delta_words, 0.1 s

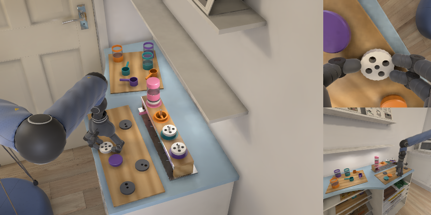R -245 1138 1031, 1 100 7, -93 -1 36, 48, tips 0 -38 161, 15 33 160, -15 32 160. Camera 1152, -1 66 75, 100 1 0

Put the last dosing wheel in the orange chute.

R right 1 up 15 away 2 tipleft 1 close 15t500513495i500489497m500489497
